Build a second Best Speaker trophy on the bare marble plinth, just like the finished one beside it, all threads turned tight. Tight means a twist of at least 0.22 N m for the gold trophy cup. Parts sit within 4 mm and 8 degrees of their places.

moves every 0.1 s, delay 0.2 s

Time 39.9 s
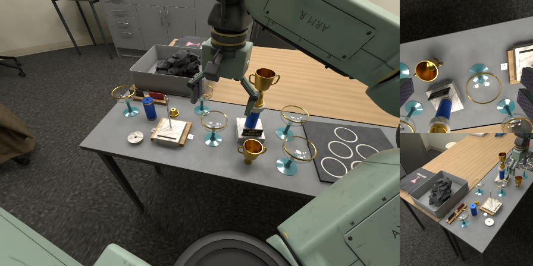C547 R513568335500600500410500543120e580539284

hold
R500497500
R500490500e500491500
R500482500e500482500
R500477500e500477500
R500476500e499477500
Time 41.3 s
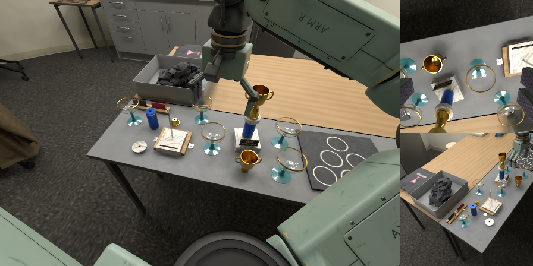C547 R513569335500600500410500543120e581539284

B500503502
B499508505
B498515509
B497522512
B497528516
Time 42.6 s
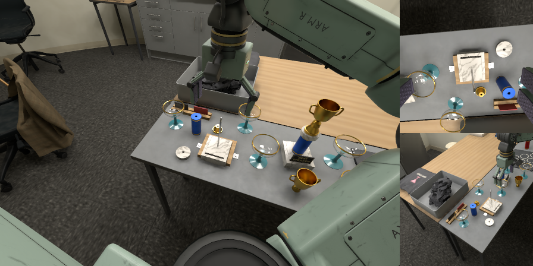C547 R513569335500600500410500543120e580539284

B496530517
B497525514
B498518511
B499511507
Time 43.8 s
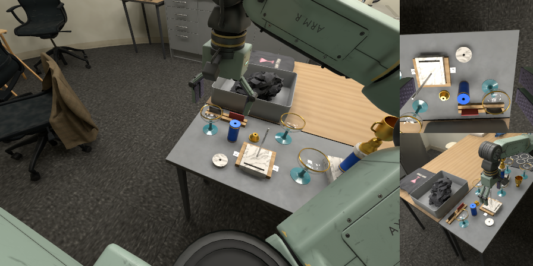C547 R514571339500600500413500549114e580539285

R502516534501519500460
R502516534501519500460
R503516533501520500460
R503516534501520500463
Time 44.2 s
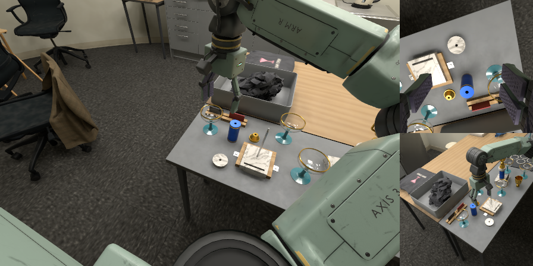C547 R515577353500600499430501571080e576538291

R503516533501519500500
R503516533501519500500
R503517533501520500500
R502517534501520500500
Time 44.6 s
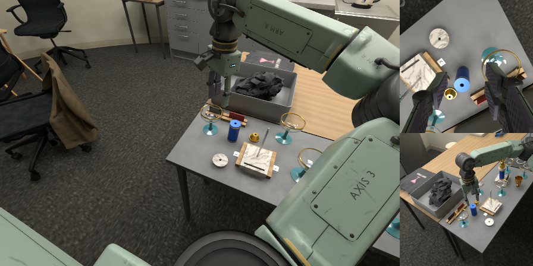C547 R516584367500600499453501588043e571539298

R502517534500519500500
R502516534500519500500
R503516533501519500500
R503516533501519499500
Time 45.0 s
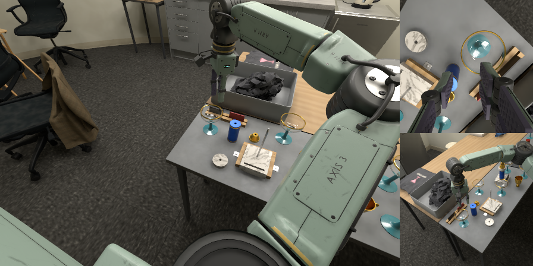C547 R517591381500600499480501598034e565542306

R503517534501520499500
R502517534501520500500
R502518533501519500500
R502525531501518500500
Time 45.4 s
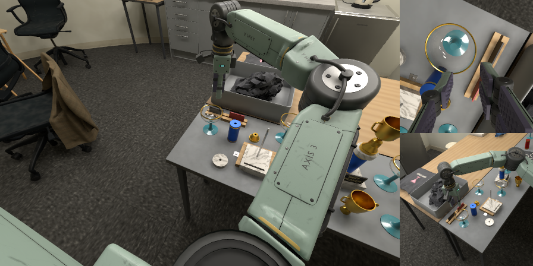C547 R518598395500600499508501600034e557546315

R502533528501516500500
R501537518501511500500
R500536508
R500527502
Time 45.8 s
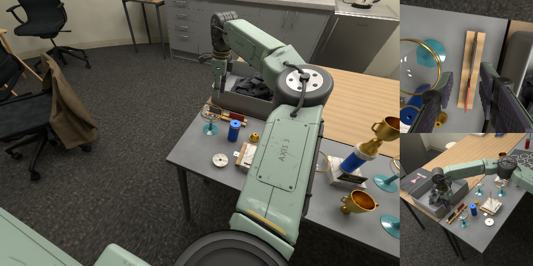C547 R519608408500600499534501594034e549554323

R500518500
R500509500
hold
hold
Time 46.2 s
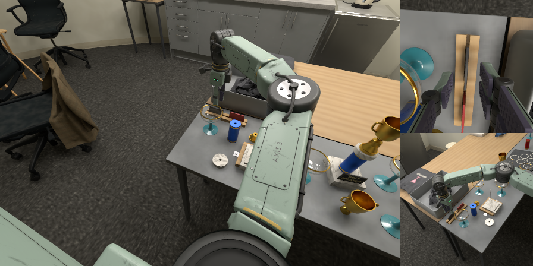C547 R519620410500600500538500593034e549559325

hold
R500508500500503500500
R501516500500506500500
R501521500
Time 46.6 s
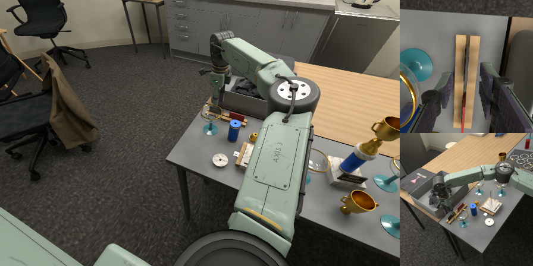C547 R519621410500600500538500592034e549560325

R500520500
R500517500
R500512500
hold
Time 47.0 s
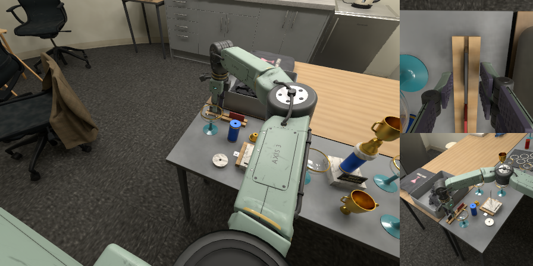C547 R520630410500600500542500591034e549563325

R500502500
hold
hold
R500500500500500500466
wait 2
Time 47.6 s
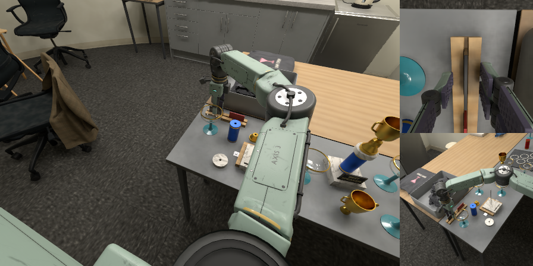C547 R520632410500600500542500591034e550565325

hold
hold
hold
hold
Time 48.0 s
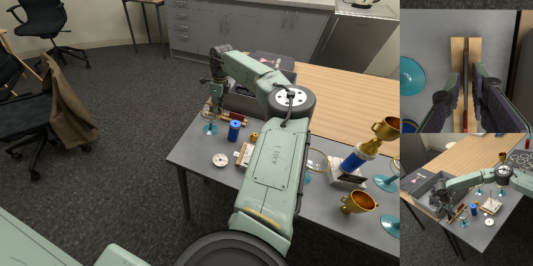C547 R520632410500600500542500591011e550565325

hold
hold
hold
R500495500
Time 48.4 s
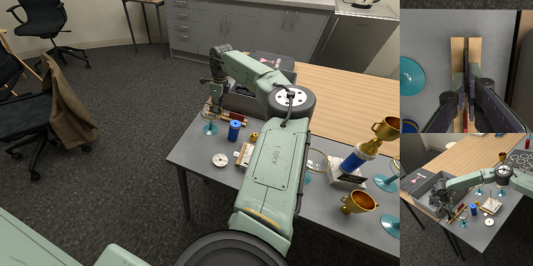C547 R520632410500600500542500591003e550565325

R500487500
R500475500
R500463500
R500456500
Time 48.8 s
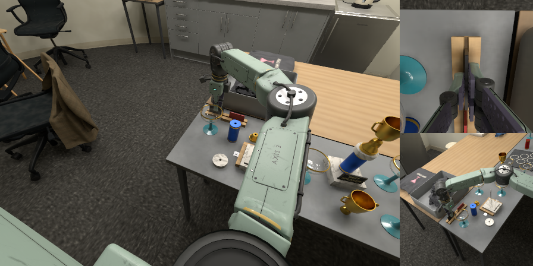C547 R520630410500600500542500591003e550564325

R500453500
R500458499
R499464500
R500473500
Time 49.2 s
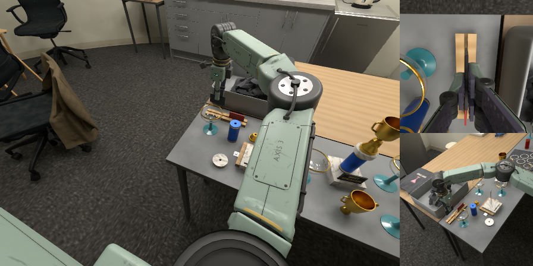C547 R520612410500600500542500591003e548556324

R500481500
R500490500500513500500
R500496500500535500500
R500500500500550500500
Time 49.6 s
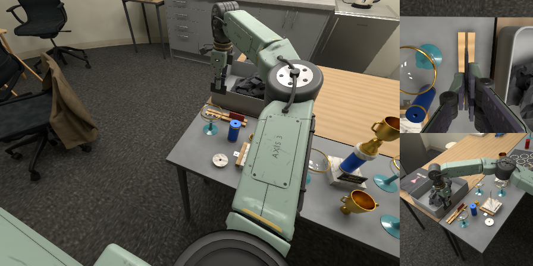C547 R520600410500600500542500591003e545551324

R500500500500556500500e497492499
R500500500500557500500
R500500500500556500500
R500500500500556500500
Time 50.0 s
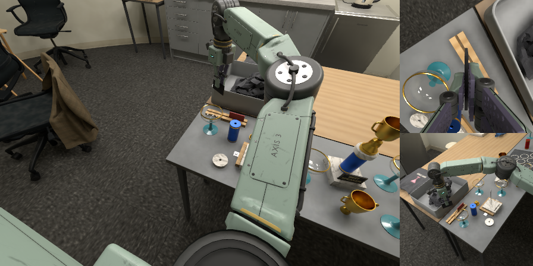C547 R520599410500600500588500547003e544548324

R500500500500556500500
R500500500500556500500
R500500500500557500500
R501499495500545500500
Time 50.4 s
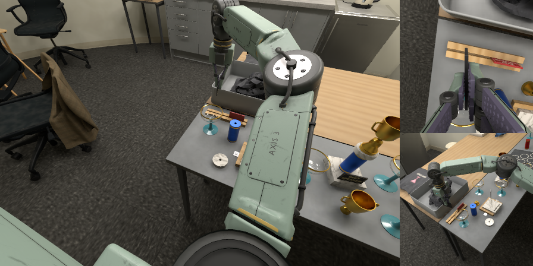C547 R520599410500600500594500467003e543546323

R503498485500527500500
R506496471500516500500e531491480
R508495458499515501500e544497472
R507494450499517501500e547503469
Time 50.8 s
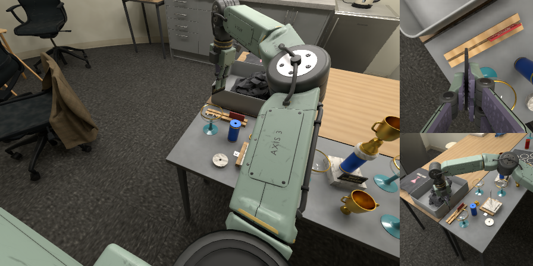C547 R520598407500600500556500417003e546542320

R504493445499519500500e545507467
R502493444499519500500e538503466
R502493445499519501500e533504467
R503493445499519501500e529501465
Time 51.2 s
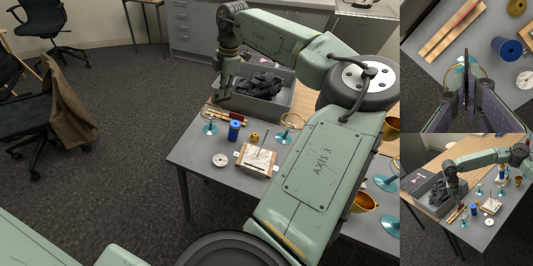C547 R523596387500600501533501406003e565542307

R506493445498519500500e526497462
R511493445498519500500e526503462
R516493448499519501500e525505459
R524494450499520501500e523502452
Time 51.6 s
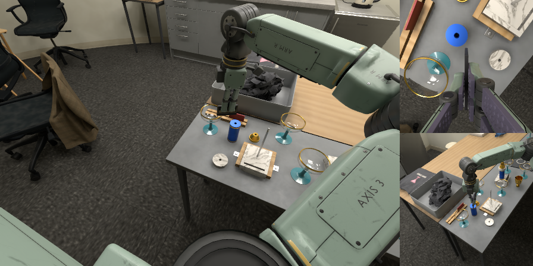C547 R524593364500600501505501400003e578542291

R532495455498519500500e518498449
R538502461498519500500e516502449
R541513469499518500500
R535527478499514500500
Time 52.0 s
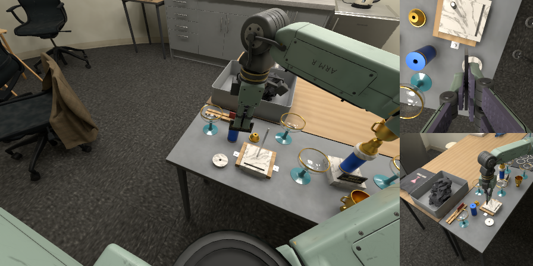C547 R534591343500600501477501403003e588543271

R522541488499508500500
R509546495500504500500
R502542499
R500533500e503509500
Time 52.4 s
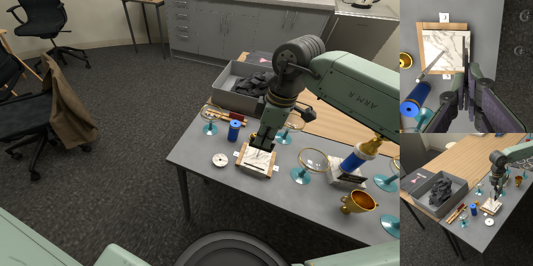C547 R547602333500600500458500409003e593548255

R500522500e501503500
R500512500
R500505500
hold
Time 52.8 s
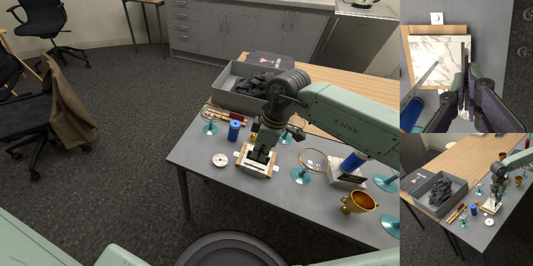C547 R548616333500600500457500410003e594552255

hold
hold
R502507502
R503515504499500500500
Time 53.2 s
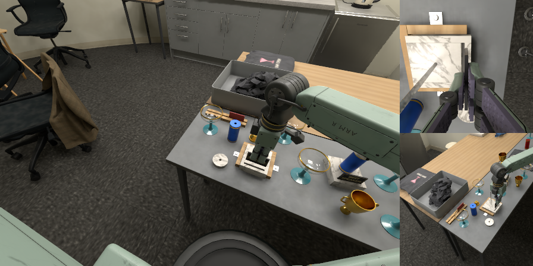C547 R548618333500600500457500410003e594553255

R502517504
R500515502
R500512500
R500509500
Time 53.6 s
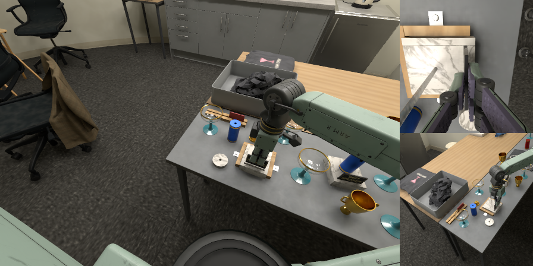C547 R549623334500600499457499410003e595555256

R500508500
R500507500
R500504500
hold
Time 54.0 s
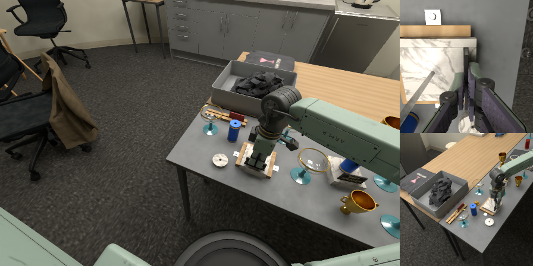C547 R549627334500600499457499410003e595557257

hold
R500500500500500500540
R500500500500500500540
R500500500500500500540
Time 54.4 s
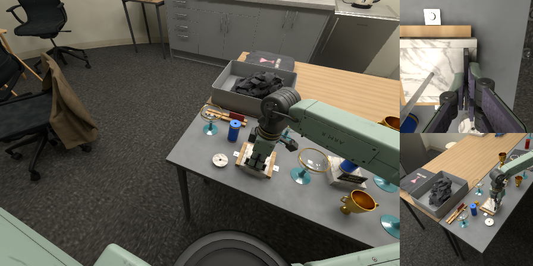C547 R549628334500600499457499410003e595557257

R500500500500500500540
hold
hold
hold
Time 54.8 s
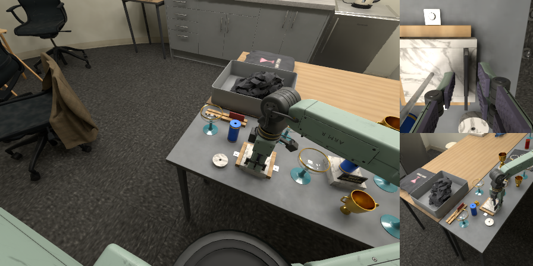C547 R549628334500600499457499410033e595557257

hold
hold
hold
hold
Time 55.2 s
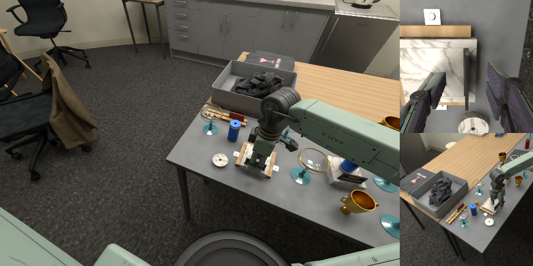C547 R549628334500600499457499410052e595557257

hold
R500494500
R500483500
R500469500
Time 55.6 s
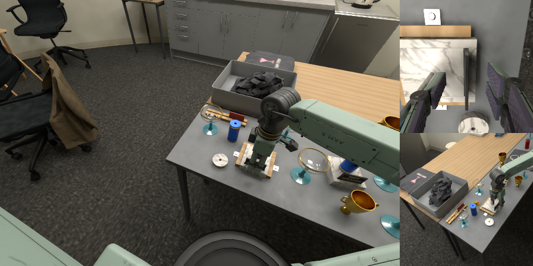C547 R549628334500600499457499410052e595557257

R500457500
R500448500e494479496
R500443500e493478497
R499445504500498500500e491478504
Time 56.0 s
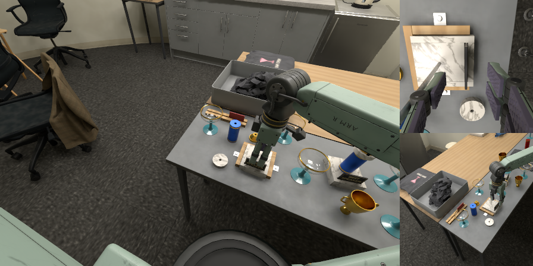C547 R548613334500600500457500410052e594551256

R496447512500496500500e490479513
R491461525500491500500
R486480541500485500500
R482499551499481500500
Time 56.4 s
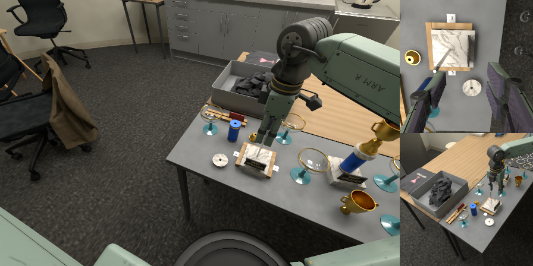C547 R547590337500600500460500408052e590542257

R482513553500481500500
R483525548501483500500
R485535542501485500500
R488538535501487499500
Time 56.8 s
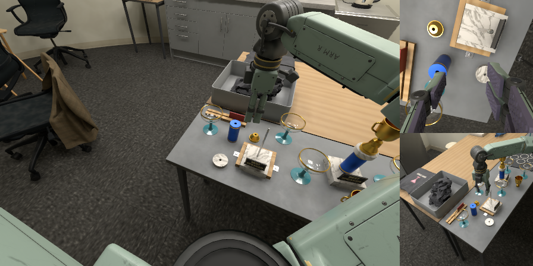C547 R540590358499600499486499401052e585542277

R492537526501490499500
R494530517501494500500
R496523510501496500500
R499514506
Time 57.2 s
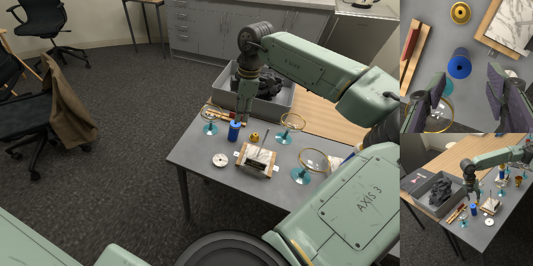C547 R536605371500600499503499400052e581550292

R500506502
hold
hold
R500500500
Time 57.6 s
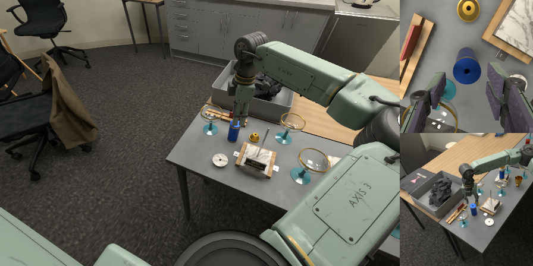C547 R535610373500600500505500400052e580553295

R500505500500500500516
R500514499e503511501
R500522499e504514500
R500525500
R500521500
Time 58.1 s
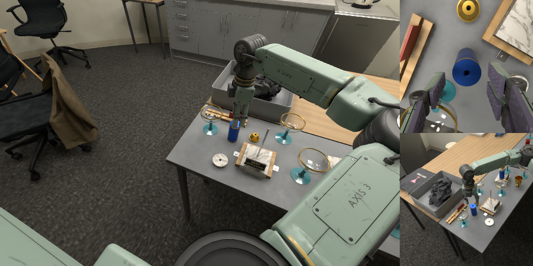C547 R535613373500600500505500400056e581555295

R499516499
R500510500
hold
hold
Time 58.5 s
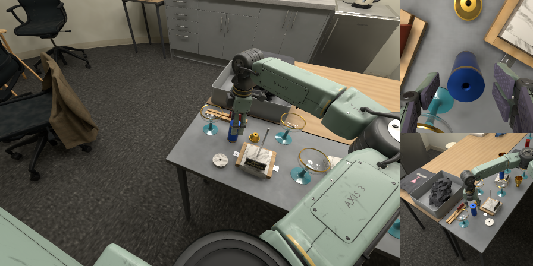C547 R535622373500600500505500400068e581559295

hold
R500500500500500500460
R500500500500500500460
R500500500500500500460
R500500500500500500460
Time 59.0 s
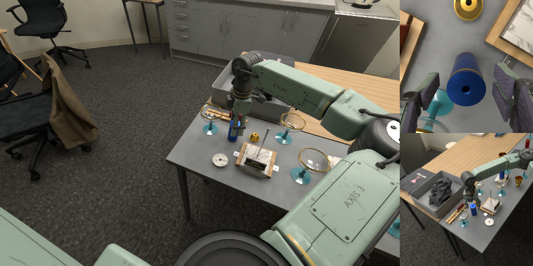C547 R535623373500600500505500400068e582560295

R500500500500500500460
R500500500500500500460
R500500500500500500460
hold
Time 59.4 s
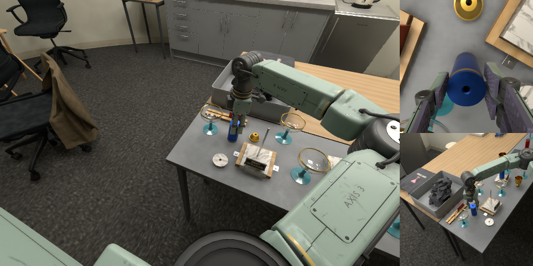C547 R535623373500600500505500400041e582560295

hold
hold
R500494500
R500484500
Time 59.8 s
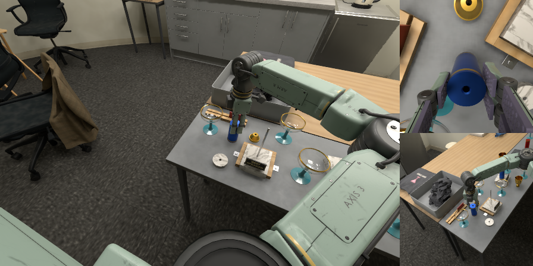C547 R535623373500600500505500400040e582560295

R500470499
R501456499500499500500
R504449494500496500500
R508446488500491500500
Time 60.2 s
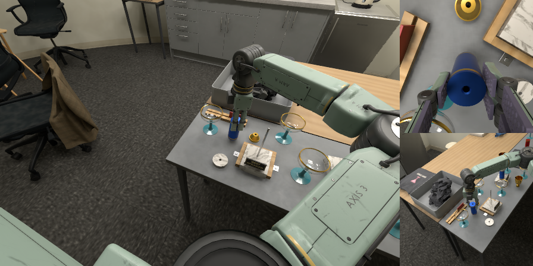C547 R535616373500600500505500400040e581556295

R513449482500487500500
R515451477499483500500e506485480
R516454475499482500500
R517455475499482500500
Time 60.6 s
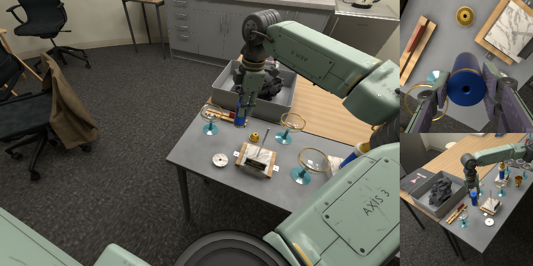C547 R538594368500600501517501401040e581546289

R518459474499481500500
R518470474500481500500
R518483474500481500500
R517497475499482500500
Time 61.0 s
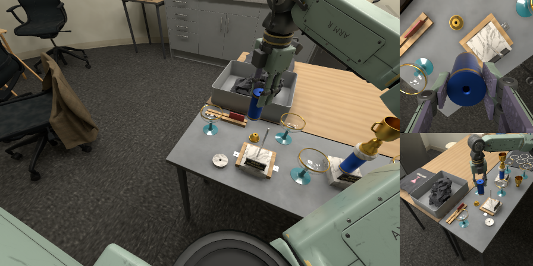C547 R545575357500600500542500409040e584541280

R514506480499485500500e508502477
R510510486499490500500e505498480
R505508492499495500500e503499488
R502504497500498500500
